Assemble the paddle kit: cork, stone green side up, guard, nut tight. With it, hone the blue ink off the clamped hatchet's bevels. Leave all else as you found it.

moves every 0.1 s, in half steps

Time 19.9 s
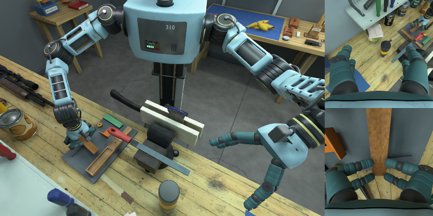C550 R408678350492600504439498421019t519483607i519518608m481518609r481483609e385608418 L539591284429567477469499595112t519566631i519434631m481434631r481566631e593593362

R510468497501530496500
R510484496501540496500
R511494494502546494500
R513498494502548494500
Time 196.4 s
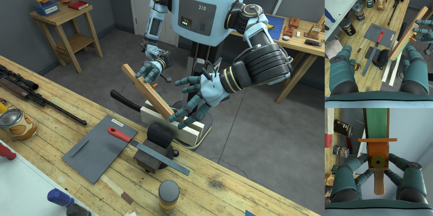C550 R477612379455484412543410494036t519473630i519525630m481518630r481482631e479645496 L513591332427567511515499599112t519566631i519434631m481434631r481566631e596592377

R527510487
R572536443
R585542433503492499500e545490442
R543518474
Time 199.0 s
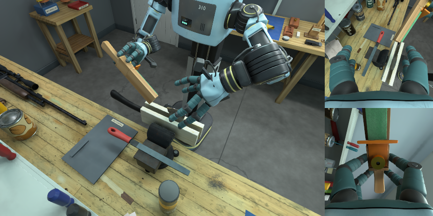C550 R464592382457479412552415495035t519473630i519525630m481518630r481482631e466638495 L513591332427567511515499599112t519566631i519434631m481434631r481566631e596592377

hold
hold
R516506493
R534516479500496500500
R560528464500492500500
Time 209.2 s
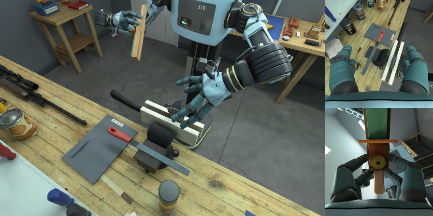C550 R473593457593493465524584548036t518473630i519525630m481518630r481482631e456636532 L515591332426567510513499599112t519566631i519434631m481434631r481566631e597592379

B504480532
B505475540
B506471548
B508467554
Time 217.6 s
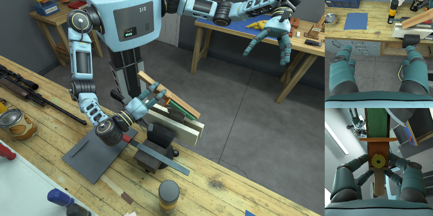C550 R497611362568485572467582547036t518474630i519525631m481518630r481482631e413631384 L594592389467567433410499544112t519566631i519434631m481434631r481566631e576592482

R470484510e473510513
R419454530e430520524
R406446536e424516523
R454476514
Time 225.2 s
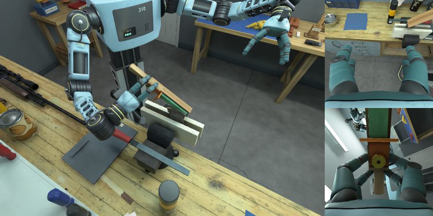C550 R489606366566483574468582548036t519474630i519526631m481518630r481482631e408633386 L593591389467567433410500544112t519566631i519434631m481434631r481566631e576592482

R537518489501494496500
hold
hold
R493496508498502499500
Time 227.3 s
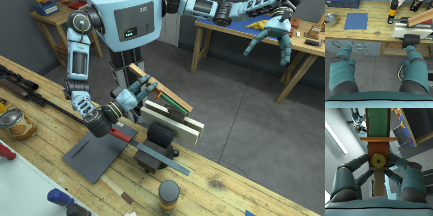C550 R487604367570487570469583546036t518474630i519526631m481518630r481482631e404633387 L594591389467567433410499544112t519566631i519434631m481434631r481566631e576592482

R566544464
R581552459
R534524479
R471486508
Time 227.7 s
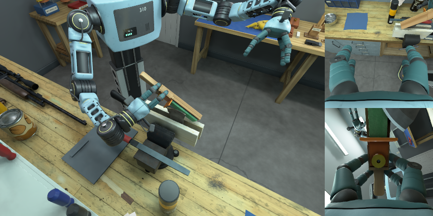C550 R498611362569486571468583547036t519474630i519526631m481518630r481482631e414631384 L595592389467567433410499544112t519566631i519434631m481434631r481566631e576592482

R420456528
R406446536e426516524
R454476514
R519514486
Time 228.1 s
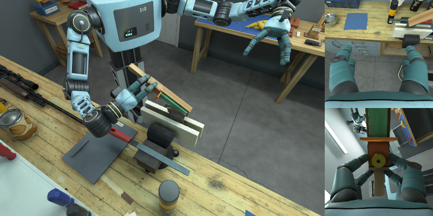C550 R487604367570487571469583546036t519474630i519526631m481518630r481482631e405633387 L594591389467567433410500544112t519566631i519434631m481434631r481566631e576592482

R569546463
R582552457
R534522479
R471484508
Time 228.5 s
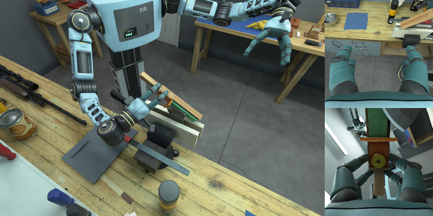C550 R498611362569486571468583547036t519474630i519526631m481518630r481482631e415631384 L595592389467567433410499544112t519566631i519434631m481434631r481566631e576592482

R419456530
R406448536
R453476516
R519514486
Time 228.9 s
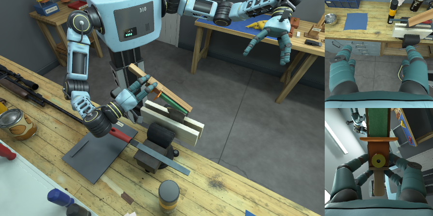C550 R487604367570487571469583546036t519474630i519526631m481518630r481482631e404633387 L594591389467567433410500544112t519566631i519434631m481434631r481566631e576592482

R569544463i501455472m501459472r501541474
R582552457i501455472m501459472r501541474
R534524479i501455472m501459472r501541474
R471486508i501455472m501459472r501541474
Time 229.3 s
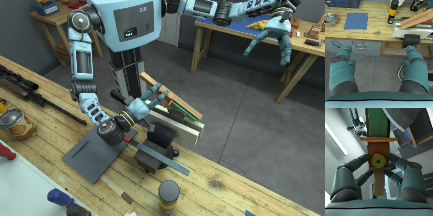C550 R498611362569486571468583547036t519474630i519526631m481518630r481482631e414631384 L595592389467567433410499544112t519566631i519434631m481434631r481566631e576592482

R419454530i501455472m501459472r501541474
R406446536i501455472m501459472r501541474e423514525
R454476514i501455472m501460472r501541474e470506511
R516514487i501455472m501460472r501541474
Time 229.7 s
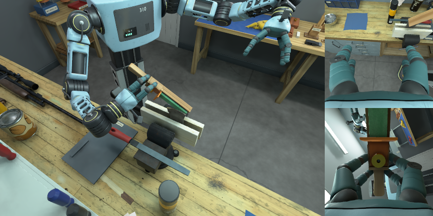C550 R487604367570487571469583546036t519474630i519526631m481518630r481482631e404633387 L594591389467567433410500544112t519566631i519434631m481434631r481566631e576592482

R564544465i501455472m501460473r501541474
R571550464497504501500
R522522483496502500500i501455472m501460473r501541474
R462488509i501455472m501460473r501541474
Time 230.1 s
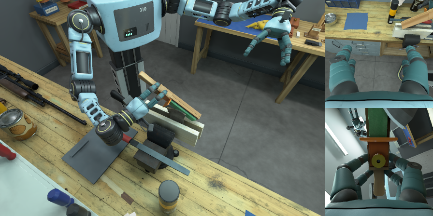C550 R497611362569486571468583546036t519474630i519526631m481518630r481482631e413631384 L595592389467567433410499544112t519566631i519434631m481434631r481566631e576592482

R412460527496502499500i501455472m501460473r501541474
R400454533i501455472m501460473r501541474
R445482514496500499500i501455472m501460473r501541474
R506516490i501455472m501460473r501541474
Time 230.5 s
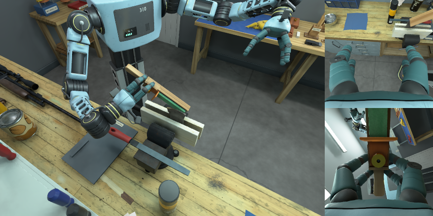C550 R484605367568486572469584545036t519474630i519526631m481518630r481482631e403633387 L594591389467567433410500544112t519566631i519434631m481434631r481566631e576592482

R556544468498500499500i501455472m501460473r501541474
R571550464i501455472m501460473r501541474
R526524483497502501500i501455472m501460473r501541474
R465488507i501455472m501460473r501541474
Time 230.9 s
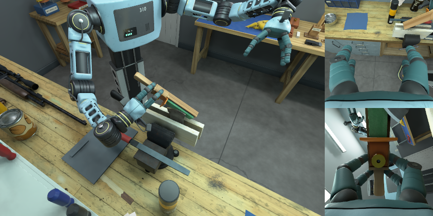C550 R493611363565486574468584544036t519474630i519526631m481518630r481482631e412631384 L595592389467567433410499544112t519566631i519434631m481434631r481566631e576592482

R412456527i501455472m501460473r501541474
R397448532i501455472m501460473r501541474
R449476514i501455472m501460473r501541474
R515512489i501455471m501460473r501541474
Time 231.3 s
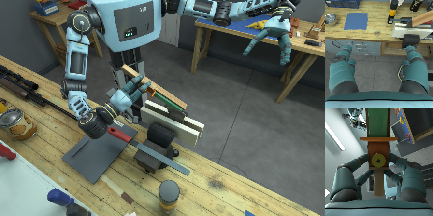C550 R481605368566486574468584544036t519474630i519526631m481518630r481482631e402633387 L594591389467567433410500544112t519566631i519434631m481434631r481566631e576592482

R543526478i501455471m501460473r501541474
R535520482i501455471m501460473r501541474
R513510490497506501500i501455471m501460473r501541474
Ri501455471m501460473r501541474
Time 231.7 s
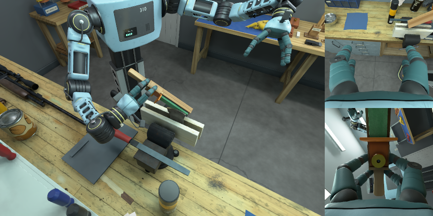C550 R488608365565486574468584544036t519474630i519526631m481518630r481482631e407632385 L595592389467567434410499544112t519566631i519434631m481434631r481566631e576592482

R493500497i501455471m501460473r501541474
Ri501455471m501460473r501541474
R513510488i501455471m501460473r501541474
R547530474i501455471m501460473r501541474
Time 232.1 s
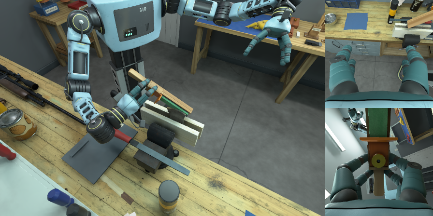C550 R488609365566486574469584544036t519474630i519526631m481518630r481482631e407632385 L594591389467567433410499544112t519566631i519434631m481434631r481566631e576592482

R542526476i501455471m501460473r501541474
R495500496i501455471m501460473r501541474e499504504
R437466518i501455471m501460473r501541474
R396444534i501455471m501460473r501541474
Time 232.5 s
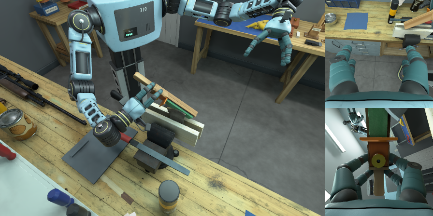C550 R491610364566486574468584544036t519474630i519526631m481518630r481482631e410632385 L595592389467567434410499544112t519566631i519434631m481434631r481566631e576592482

R417458525i501455471m501460473r501541474
R482496501i501455471m501460473r501541474
R552532473i501455471m501460473r501541474
R595556456i501455471m501460473r501541474
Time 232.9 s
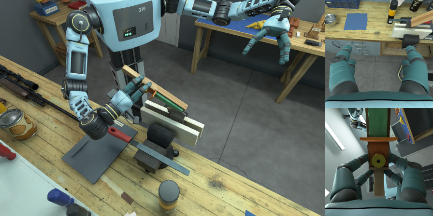C550 R484607367565486574469585544036t519474630i519526631m481518630r481482631e405633386 L593591390467567433410500544112t519566631i519434631m481434631r481566631e576592482

R574542467i501455471m501460473r501541474
R505504493i501455471m501460473r501541474
R434466519i501455471m501460473r501541474
R392444534i501455471m501460473r501541474
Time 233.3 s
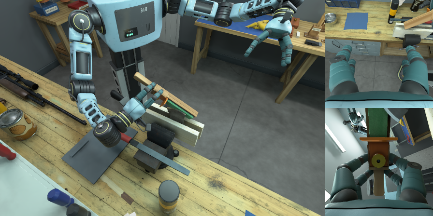C550 R491610364566486574468584544036t519474630i519526631m481518630r481482631e409632385 L595592389467567434410499544112t519566631i519434631m481434631r481566631e576592482

R416458527i501455471m501460473r501541474
R485496500i501455471m501460473r501541474
R554532474i501455471m501460473r501541474
R597556457i501455471m501460473r501541474
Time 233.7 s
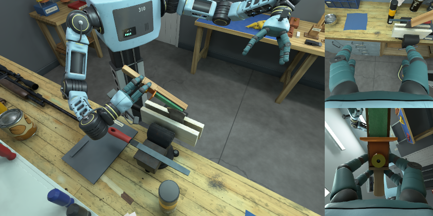C550 R484607366566486574469585544036t519474630i519526631m481518630r481482631e405632386 L593591390467567433410500544112t519566631i519434631m481434631r481566631e576592482

R573542469i501455471m501460473r501541474
R505504493i501455471m501460473r501541474
R434466519i501455471m501460473r501541474
R392444534i501455471m501460473r501541474e411516529
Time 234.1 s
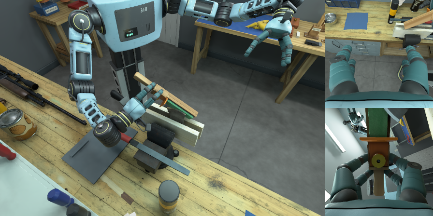C550 R491610364566486574469584544036t519474630i519526631m481518630r481482631e409632385 L595592389467567434410499544112t519566631i519434631m481434631r481566631e576592482

R416458527i501455471m501460473r501541474
R485496500i501455471m501460473r501541474
R556532473i501455471m501460474r501541474
R597556457i501455471m501460474r501541474
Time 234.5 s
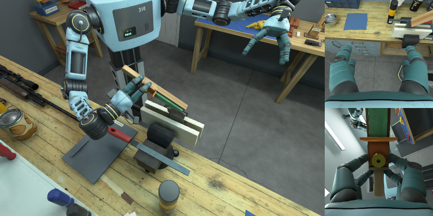C550 R484607366566486574469585544036t519474630i519526631m481518630r481482631e405633386 L593591390467567433410500544112t519566631i519434631m481434631r481566631e576592482

R571542468i501455471m501460474r501541474
R502504494i501455471m501460474r501541474
R434466519i501455471m501460473r501541474
R392442534i501455471m501460474r501541474
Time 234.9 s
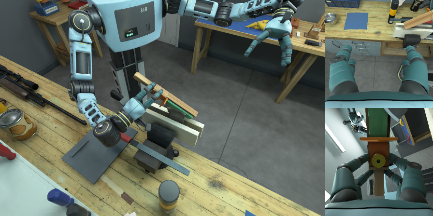C550 R491610364566486574468584544036t519474630i519526631m481518630r481482631e409632385 L595592389467567434410499544112t519566631i519434631m481434631r481566631e576592482

R416458527i501455471m501460474r501541474
R487496501i501455471m501460474r501541474
R556534473i501455471m501460474r501541474
R597556457i501455471m501460474r501541474
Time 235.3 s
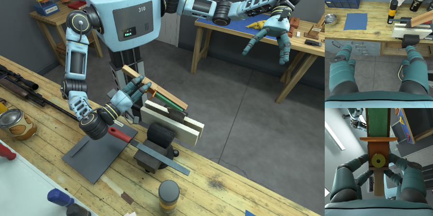C550 R484607367566486574469585544036t519474630i519526631m481518630r481482631e405632386 L593591390467567433410500544112t519566631i519434631m481434631r481566631e576592482

R571542468i501455471m501460474r501541474
R502502494i501455471m501460474r501541474
R434466519i501455471m501460474r501541474
R392444534i501455471m501460474r501541474e411514529
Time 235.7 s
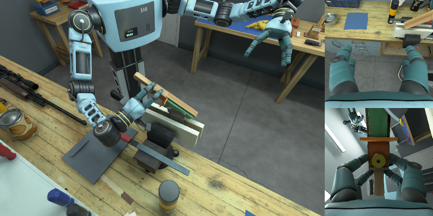C550 R491610364566486574469584544036t519474630i519526631m481518630r481482631e409632385 L595592389467567434410499544112t519566631i519434631m481434631r481566631e576592482

R416458527497506501500i501455471m501460474r501541474
R487496501i501455471m501460474r501541474
R556532473i501455471m501460474r501541474
R597556457i501455471m501460474r501541474
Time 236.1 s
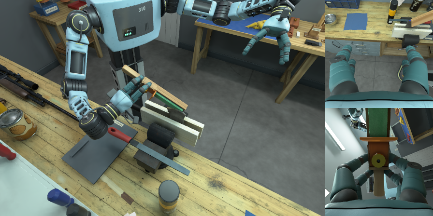C550 R484607367566486574469584544036t519474630i519526631m481518630r481482631e405632386 L593591390467567433410500544112t519566631i519434631m481434631r481566631e576592482

R572542466i501455471m501460474r501541474
R502504494i501455471m501460474r501541474
R434466519497506501500i501455471m501460474r501541474
R393444535498504499500i501455471m501460474r501541474
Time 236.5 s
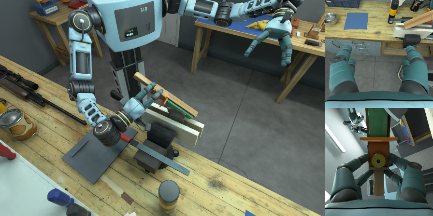C550 R491610364566486574469584544036t519474630i519526631m481518630r481482631e409632385 L595592389467567434410499544112t519566631i519434631m481434631r481566631e576592482

R420458528499498497500i501455471m501460474r501541474
R493496508502492494500i501455471m501460474r501541474
R545520490502490494500i501455471m501460474r501541474
R550522488i501455471m501460474r501541474
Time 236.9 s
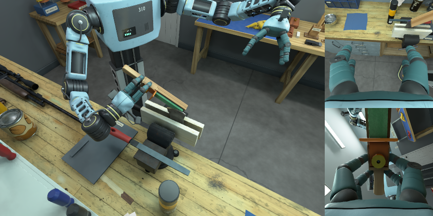C550 R484607367562483576469584544036t519474630i519526631m481518630r481482631e406632386 L593591389467567433410500544112t519566631i519434631m481434631r481566631e576592482

Ri501455471m501460474r501541474
R505500504i501455471m501460474r501541474
Ri501455471m501460474r501541474
Ri501455471m501460474r501541474
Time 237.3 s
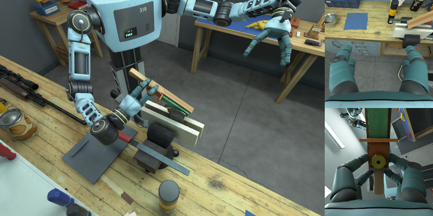C550 R488608366562483577469584544035t519474630i519525631m481518630r481482631e409632385 L594591389467567433410499544112t519566631i519434631m481434631r481566631e576592482

Ri501455471m501460474r501541474
Ri501455471m501460474r501541474
R502500501i501455471m501460474r501541474
R500500500i501455471m501460474r501541474
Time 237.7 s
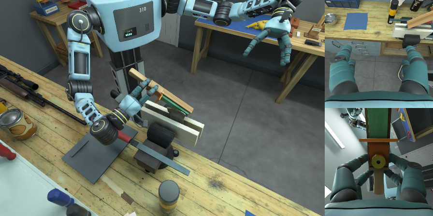C550 R488609366562483577469584544035t519474630i519525631m481518630r481482631e409632385 L594592389467567434410499544112t519566631i519434631m481434631r481566631e576592482

Ri501455471m501460474r501541474
Ri501455471m501460474r501541474
Ri501455471m501460474r501541474
Ri501455471m501460474r501541474
Ri501455471m501460474r501541474
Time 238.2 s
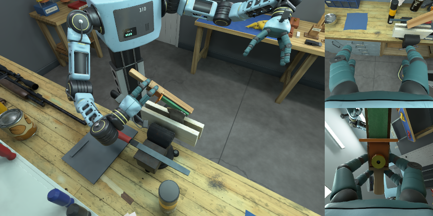C550 R488609366562483577469584544035t519474630i519525631m481518630r481482631e409632385 L594591389467567434410499544112t519566631i519434631m481434631r481566631e576592482

R504500500i501455471m501460474r501541474
R530518484497508501500i501455471m501460474r501541474
R548534472496516505500i501455471m501460474r501541474
R515514484496516505500i501455471m501460474r501541474
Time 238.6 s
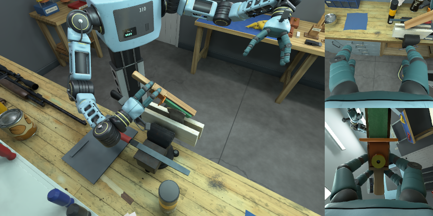C550 R492611364564484575469584544036t519474630i519525631m481518630r481482631e412631384 L594591389467567433410500544112t519566631i519434631m481434631r481566631e576592482

R458482507i501455471m501460474r501541474
R410454524i501455471m501460474r502541474
R396446529497504501500i501455471m501460474r502541474e417512525
R448476511i501455471m501460474r502541474
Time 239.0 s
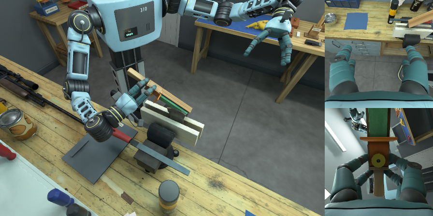C550 R484607366567486573469584544036t519474630i519526631m481518630r481482631e403633387 L595592389467567433410499544112t519566631i519434631m481434631r481566631e576592482

R519514486i501455471m501460474r502541474
R577546464i501455471m502460474r502541474
R594554460i501455471m502460474r502541474
R540524480i501455471m502460474r502541474
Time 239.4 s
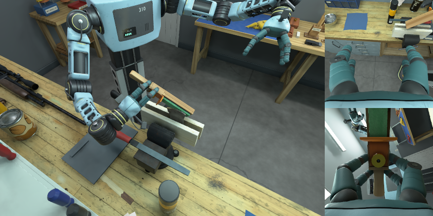C550 R491611364566485574469584544036t519474630i519525631m481518630r481482631e411631384 L594591389467567433410499544112t519566631i519434631m481434631r481566631e576592482

R467484506i501455470m502460474r502541473
R409452528i501455471m502460474r502541474
R392446534i501455470m502460474r502541473
R447476513i501455470m502460474r502541473
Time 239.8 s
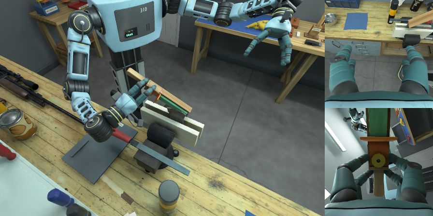C550 R484607366567486573469584544036t519474630i519525631m481518630r481482631e403633387 L594591389467567433410499544112t519566631i519434631m481434631r481566631e576592482

R521516485i501455471m502460475r502541474
R580546463i501455471m502460474r502541474
R594554458i501455471m502460474r502541474
R540524480i501455471m502460475r502541474
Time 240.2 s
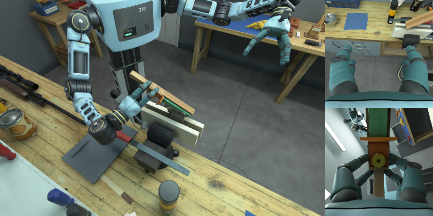C550 R491611364566485574469584544036t519474630i519526631m481518630r481482631e410631384 L594591389467567433410499544112t519566631i519434631m481434631r481566631e576592482

R467484506i501455471m502460475r502541474
R407452527i501455471m502460474r502541474
R392444534i501455471m502460474r502541474e413512528
R449476514i501455471m502460475r502541474
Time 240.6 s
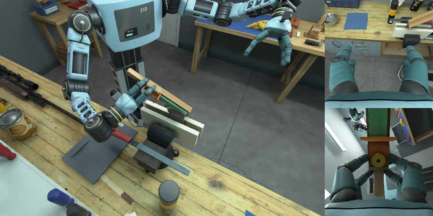C550 R484607366567486573469584544036t519474630i519526631m481518630r481482631e403633386 L594591389467567433410499544112t519566631i519434631m481434631r481566631e576592482

R522516487i501455471m502460475r502541474
R580548463i501455471m502460475r502541474
R594554458i501455471m502460475r502541474
R539524479i501455471m502460475r502541474
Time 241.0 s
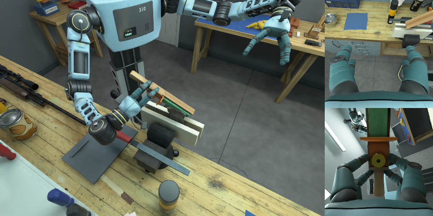C550 R491611364566485574469584544036t519474630i519526631m481518630r481482631e411631384 L594591389467567433410499544112t519566631i519434631m481434631r481566631e576592482

R467484506i501455470m502460474r502541474
R409452528i501455470m502460474r502541473
R393444535497506501500i501455471m502460475r502541474
R447476513i501455471m502460475r502541474
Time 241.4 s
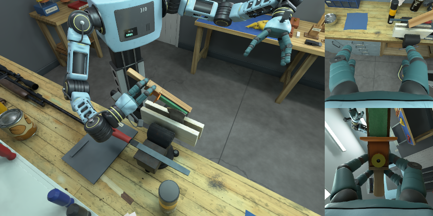C550 R484607366567486573469584544036t519474630i519526631m481518630r481482631e403633386 L594591389467567433410499544112t519566631i519434631m481434631r481566631e576592482

R520516487i501455471m502460475r502541474
R580546463i501455471m502460475r502541474
R594554458i501455471m502460475r502541474
R540524480i501455471m502460475r502541474
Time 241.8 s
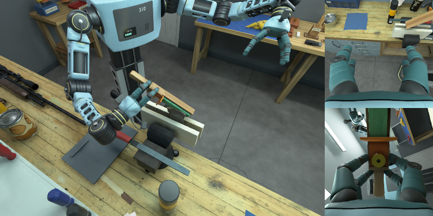C550 R491611364566485574469584544036t519474630i519526631m481518630r481482631e410631384 L594591389467567433410499544112t519566631i519434631m481434631r481566631e576592482

R467484506i501455470m502460474r502541473
R407456527i501455470m502460474r502541473
R390452533496504499500i501455471m502460475r502541474e416512527
R439480517496502499500i501455471m502460475r502541474e464506514
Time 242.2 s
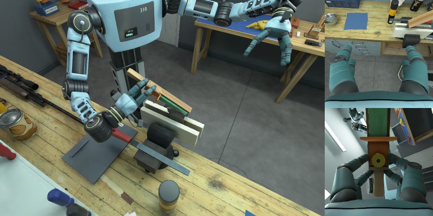C550 R484607366567486573469584544036t519474630i519526631m481518630r481482631e402633386 L594591389467567433410499544112t519566631i519434631m481434631r481566631e576592482

R506518491496500499500i501455471m502460475r502541474
R559544470496500499500i501455471m502460475r502541474
R572552466i501455471m502460475r502541474
R521524485496502500500i501455471m502460475r502541474
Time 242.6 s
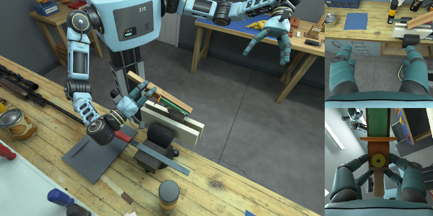C550 R488611365564485575470585543036t519474630i519526631m481518630r481482631e409632385 L594591389467567433410499544112t519566631i519434631m481434631r481566631e576592482

R455492510496504500500i501455471m502460475r502541474
R402466525494504498500i501455470m502460474r502541473
R389460531494502498500i501455470m502460474r502541473
R441484513i501455471m502460475r502541474
